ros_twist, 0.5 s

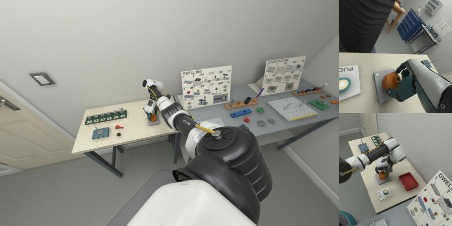R 491 -364 47, 1 0 -100, -21 98 0, 29, tips 18 17 124, 16 77 126, 6 45 63, -10 43 55, -22 42 51. Base. Head -47 49. Camera 45 -62 694, 44 -48 -76, -74 -68 0

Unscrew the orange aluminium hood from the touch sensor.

twist: {linear: {x: 0.000, y: 0.000, z: 0.000}, angular: {x: 0.00, y: 0.00, z: 0.00}}
gripper: {position: 0.032}
thumb: {thumb_x: -0.002, thumb_y: -0.073, thumb_z: 0.018}
index: {index_x: -0.007, index_y: 0.079, index_z: 0.024}
middle: {middle_x: 0.000, middle_y: 0.000, middle_z: 0.000}
ring: {ring_x: 0.000, ring_y: 0.000, ring_z: 0.000}
little: {little_x: 0.000, little_y: 0.000, little_z: 0.000}
cmd_vel: {linear: {x: 0.000, y: 0.000}, angular: {z: 0.000}}
head: {pan: 0.00, tilt: 0.00}
